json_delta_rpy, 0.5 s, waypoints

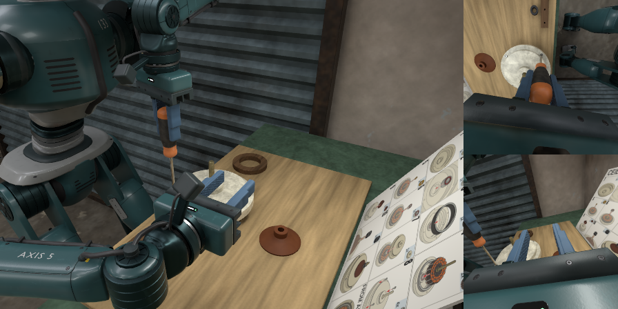R 541 -91 1022, -1 100 0, 100 1 0, 44. L 355 -20 1039, 1 1 -100, -97 24 0, 29. Base. Camera 760 -464 1318, -44 75 -49, 86 51 0

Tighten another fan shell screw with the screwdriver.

{"right": {"position": {"x": 0.0, "y": 0.2, "z": -0.2}}, "left": {"position": {"x": -2.1, "y": -0.8, "z": -0.5}, "rotation": {"roll": -0.6, "pitch": 0.2, "yaw": 67.2}, "grip": 0.00}}
